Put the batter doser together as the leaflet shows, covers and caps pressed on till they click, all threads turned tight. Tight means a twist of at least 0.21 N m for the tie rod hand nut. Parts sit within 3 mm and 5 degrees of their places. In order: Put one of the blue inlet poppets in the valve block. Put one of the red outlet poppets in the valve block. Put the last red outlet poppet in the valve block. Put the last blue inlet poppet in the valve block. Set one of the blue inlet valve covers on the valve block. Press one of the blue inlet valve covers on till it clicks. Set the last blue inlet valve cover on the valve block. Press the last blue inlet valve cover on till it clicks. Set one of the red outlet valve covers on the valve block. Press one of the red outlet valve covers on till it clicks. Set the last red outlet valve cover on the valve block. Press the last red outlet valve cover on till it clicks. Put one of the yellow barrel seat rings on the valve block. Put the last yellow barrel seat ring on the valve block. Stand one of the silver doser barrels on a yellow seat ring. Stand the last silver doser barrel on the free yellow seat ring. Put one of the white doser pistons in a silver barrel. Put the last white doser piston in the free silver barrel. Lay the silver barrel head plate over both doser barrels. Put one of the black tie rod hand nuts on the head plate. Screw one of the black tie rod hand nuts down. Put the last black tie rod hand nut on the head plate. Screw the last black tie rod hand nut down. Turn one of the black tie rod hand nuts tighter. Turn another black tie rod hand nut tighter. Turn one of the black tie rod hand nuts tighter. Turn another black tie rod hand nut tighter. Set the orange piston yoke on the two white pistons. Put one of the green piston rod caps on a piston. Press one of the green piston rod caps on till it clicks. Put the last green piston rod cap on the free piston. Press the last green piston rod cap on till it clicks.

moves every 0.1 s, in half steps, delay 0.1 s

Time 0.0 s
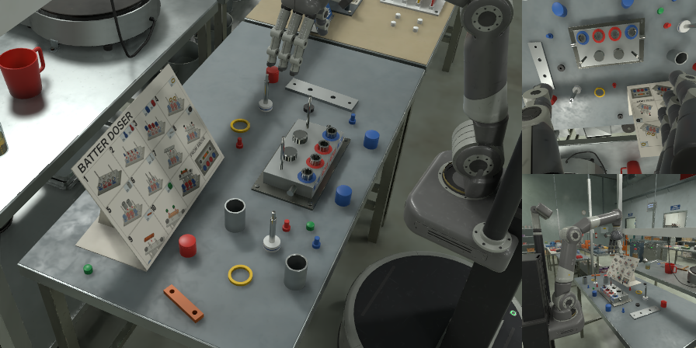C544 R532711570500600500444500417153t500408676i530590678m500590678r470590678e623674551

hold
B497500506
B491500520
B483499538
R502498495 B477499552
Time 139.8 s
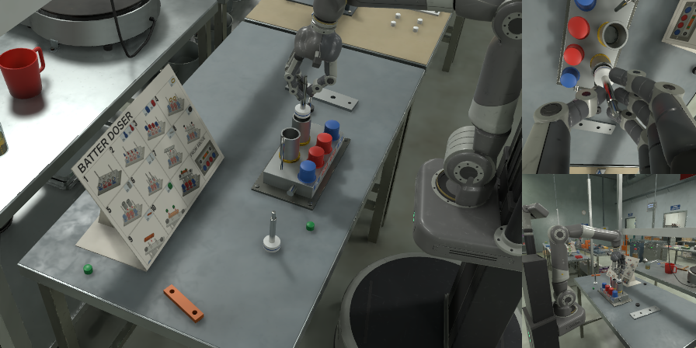C544 R536748579485599502403485517009t500484676i530508676m500516679r470508676e638672540

hold
R500502500500500502500
R500506498
R502508498
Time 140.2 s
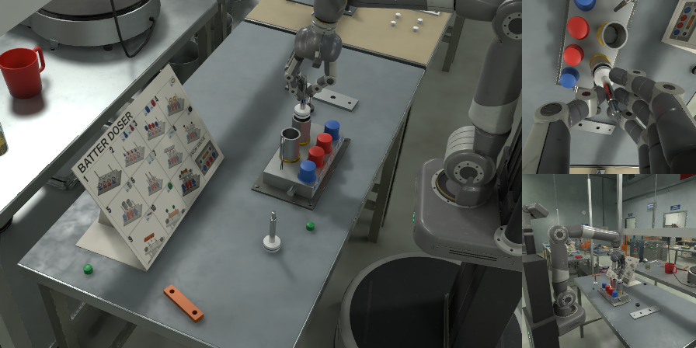C544 R536749579484599502403484517009t500484676i530508676m500516679r470508676e638672540

R500508500
R500508500
R500508500
R500510500
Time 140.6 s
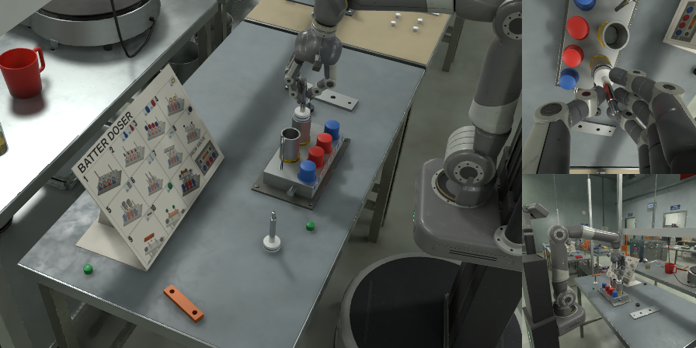C544 R536751579484599502403484517009t500484676i530508676m500516679r470508676e638672540

R500512500
R500518500
R502524500500500502500
R502528500
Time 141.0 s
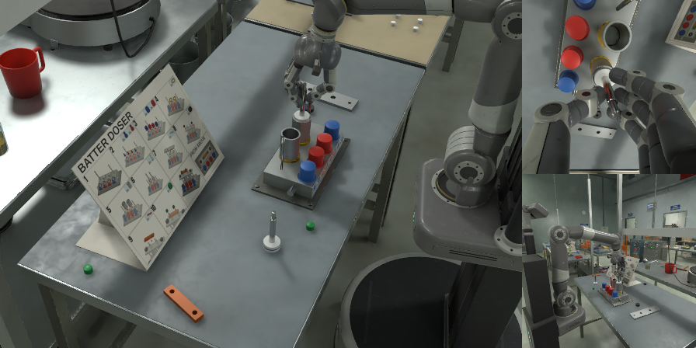C544 R536756579484599502403484517009t500484676i530508676m500516679r470508676e638672540

R500532500
R498532500
R500530500
R502522500
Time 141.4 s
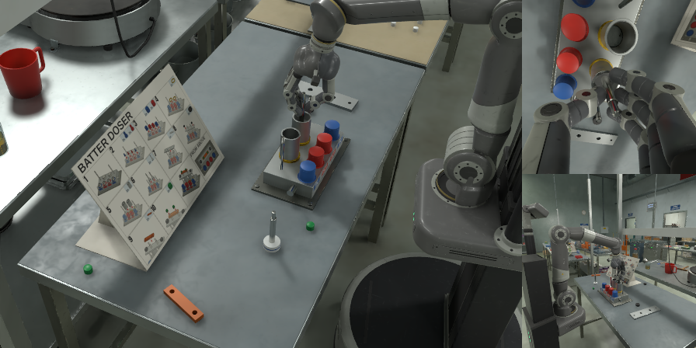C544 R536762579484599502403484517009t500484676i530508676m500516679r470508676e636672540

R502516500
R500510500
R500506500
hold
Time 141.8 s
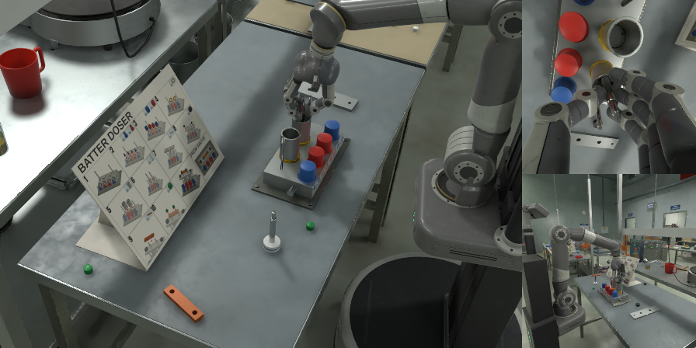C544 R536765579484599502403483517011t500484676i530508676m500517679r470508676e636672541

hold
Rt500503499m500494498
Rt500499500m500499500
Rt500498500i500502500m500501500r500502500
R500502500t500497500i500503500m500503500r500503500
Rt500496500i500505500m500504500r500505500
Rt500492500i500510501m500507499r500511501
Ri500511501m500505499r500512501
Rt500494500i500510501m500503499
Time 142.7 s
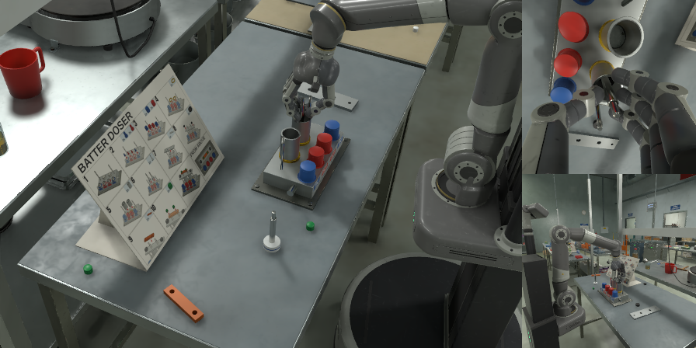C544 R536765579484599502403484517020t500480675i530515677m500522679r470515677e636672541

Rt500494501i500506501r500506501
Rt500495501
R500492500
R500476500
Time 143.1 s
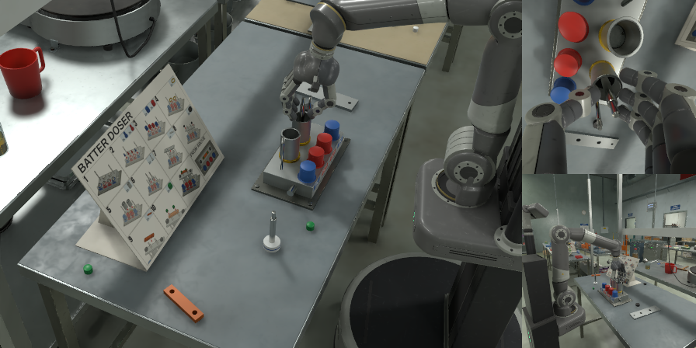C544 R536765579484599502403484517027t500474676i530523678m500524678r470523678e636672541

R500452500t500499500i500502500r500502500
R500430500
R497426486
R490434462t500501500
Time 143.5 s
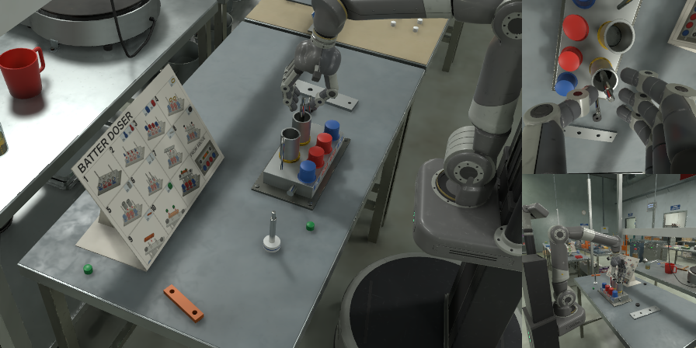C544 R536753579483599502403483517028t500473676i530524678m500524678r470524678e639672539

R483454437500500498500
R478478415
R476496403500500498500
R473506397
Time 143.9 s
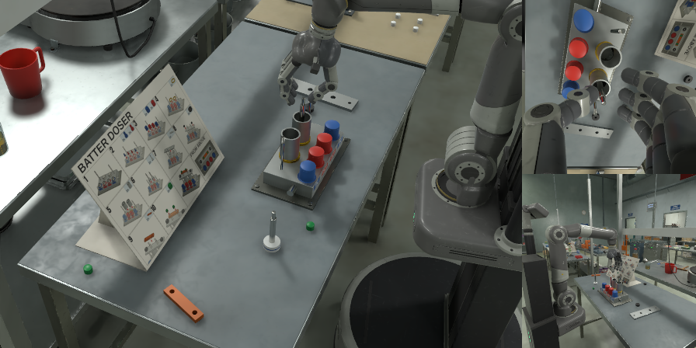C544 R532744560485599502403484517027t500473676i530525678m500524678r470525678e639672538

R474512399498500498500
R476516401498500496500
R476520399
R475522399
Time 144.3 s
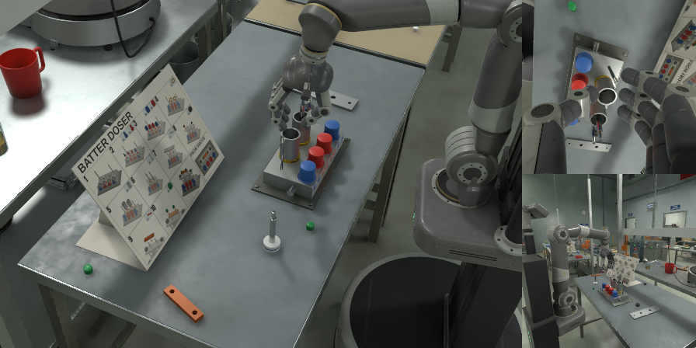C544 R527747541487599502402487517027t500474676i530525678m500524678r470525678e634672538

R476522401
R474524403500500498500
R476528401
R476532403
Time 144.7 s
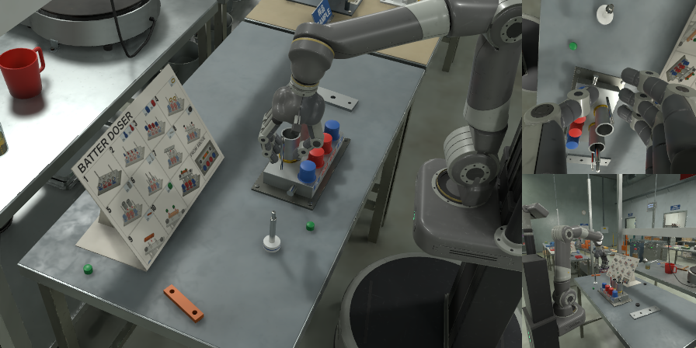C544 R521753518488599503402488517027t500474676i530525678m500524678r470525678e624672537

R478534411498498500500
R480540421
R485540439498500500500
R490534464
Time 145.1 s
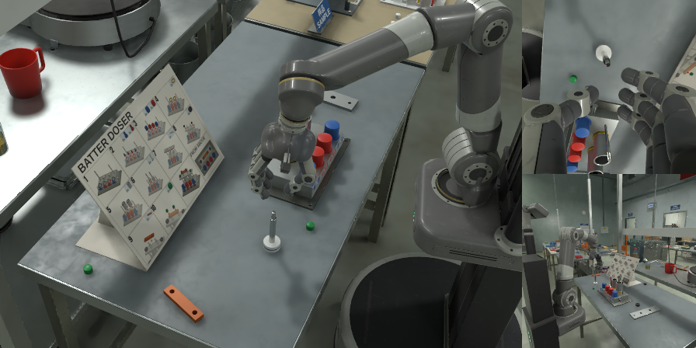C544 R517761499489599502402489517027t500474676i530525678m500524678r470525678e613675535

R495524484
R500512496
hold
hold
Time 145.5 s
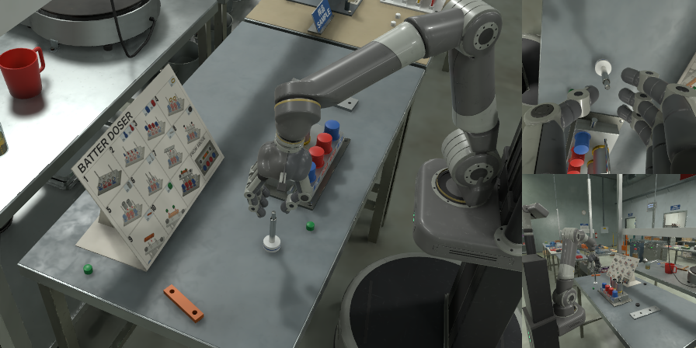C544 R516766495489599502402489517027t500474676i530525678m500524678r470525678e611675534

hold
R500518502
R500534502
R500538500500500498500
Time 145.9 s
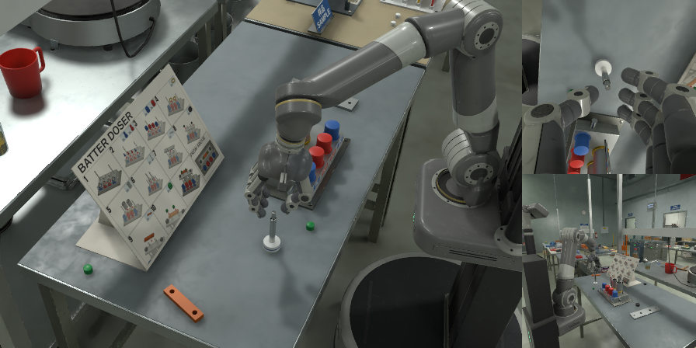C544 R516769496489599502402489517027t500474676i530525678m500524678r470525678e610675534

R500534500
R500532500
R500530500
R500526500
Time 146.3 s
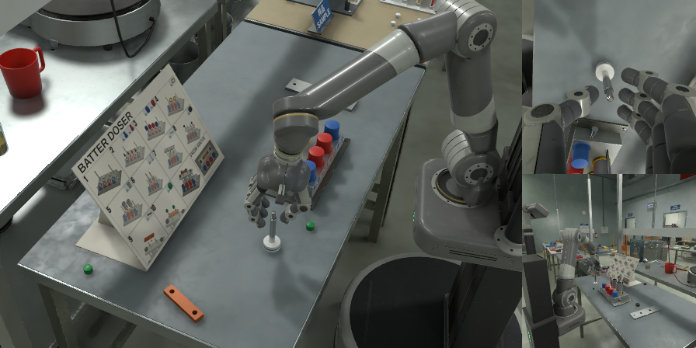C544 R516776496490599502402489517027t500474676i530525678m500524678r470525678e608676534

R502524500
R500520500
R500516500
hold
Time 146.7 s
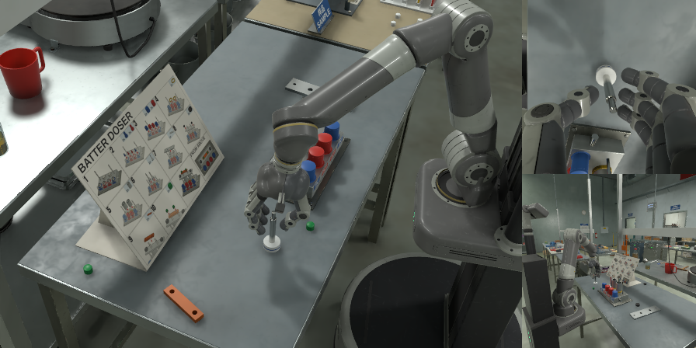C544 R516781496490599502402489517027t500474676i530525678m500524678r470525678e606677534

hold
hold
Rt500505500i500495500m500495500r500495500
hold
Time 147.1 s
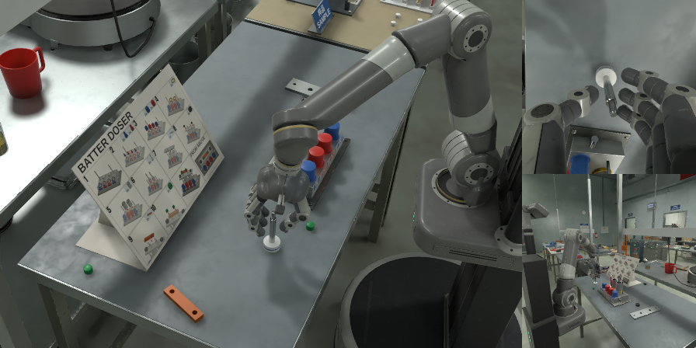C544 R516782496489599502402489517024t500475676i530523678m500522678r470523678e606677534

Rt500505500m500495500
Rt500505500i500495500m500495500r500495500
Rt500505500i500495500m500495500r500495500
Rt500505500m500495500
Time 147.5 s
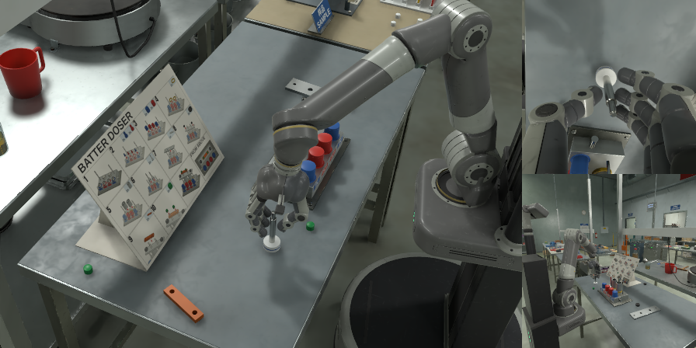C544 R516782496489599502402489517014t500480676i530518678m500517678r470518678e606677534

Rt500505500i500495500m500495500r500495500
Rt500502499i500499500m500498499r500499500
R500502500t500505497i500499499m500496498r500499499
Rt500509496i500498498m500494497r500498498
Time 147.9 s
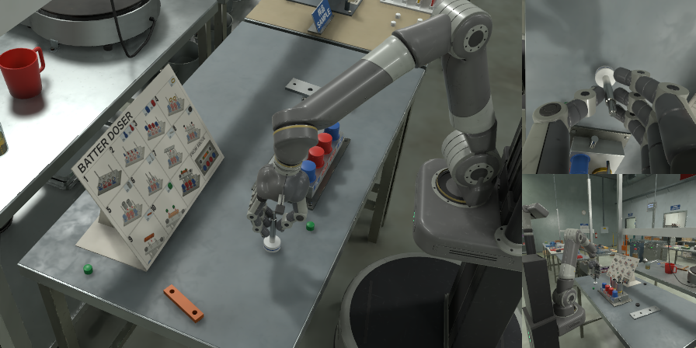C544 R516782496489599502402489517011t500482676i530515678m500516678r470515678e606677534

Ri500497499
Rt500509497i500497499m500493498r500497499
hold
Rm500491497
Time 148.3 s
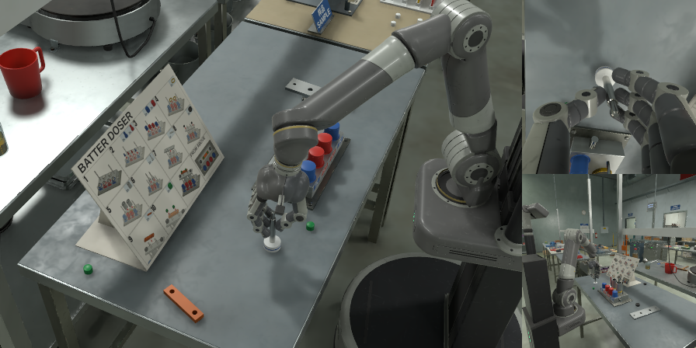C544 R516782496489599502402489517009t500485675i530512676m500517679r470512676e606677534

Ri500499500r500499500
R500490502m500490497r500499500
R500474502i500499500
R502452504
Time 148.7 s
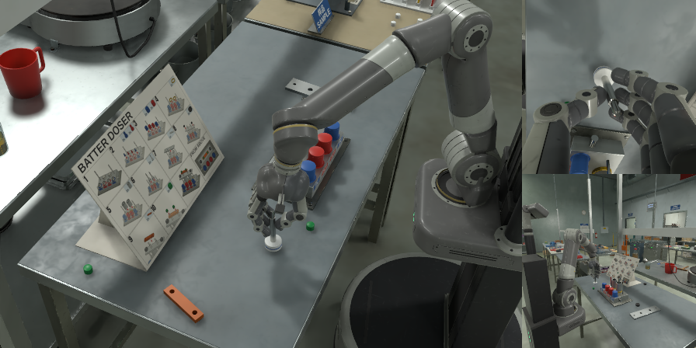C544 R516779496490599502402489517009t500485675i530511676m500517679r470511676e607676534

R502428508
R503410516500502502500
R505402528500504502500
R510406544500504500500
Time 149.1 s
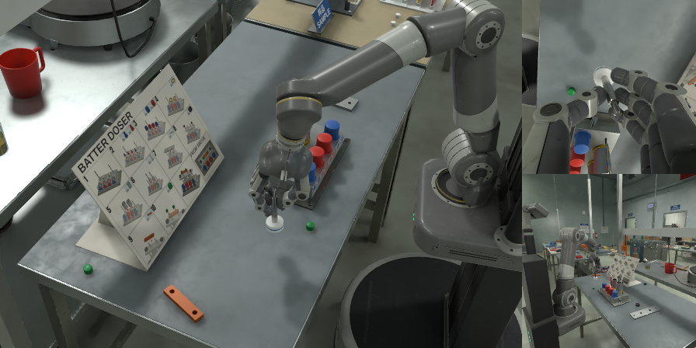C544 R517761499488599502402488518009t500485675i530511676m500517679r470511676e615674535

R511414560502504500500
R513426573502504500500
R516438583500504500500
R518450591500504502500
